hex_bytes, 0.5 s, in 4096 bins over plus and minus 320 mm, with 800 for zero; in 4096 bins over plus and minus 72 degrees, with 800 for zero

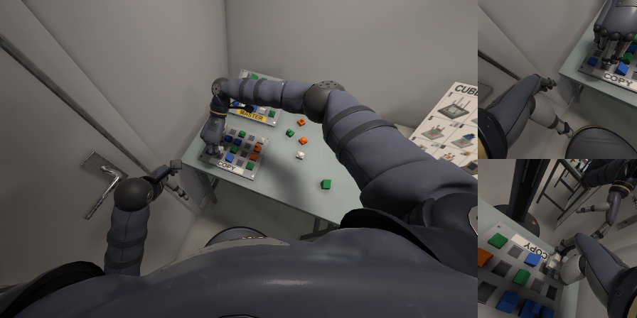R -78 576 363, 0 100 0, -38 -1 -92, 23, tips 14 27 124, 23 65 125, 6 65 125, -10 42 56, -22 42 51. L -203 560 209, 33 94 1, 52 -17 -84, 96, tips 15 12 123, 21 -106 124, 4 -106 125, -13 -107 122, -28 -104 102. Base. Camera 653, 0 88 48, 100 0 0

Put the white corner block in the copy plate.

7EB8028CB8007FF7DCE99800800800800800800800800800800800800800800800800800800800800800000800800800800800800800800800800800800800800800800800800
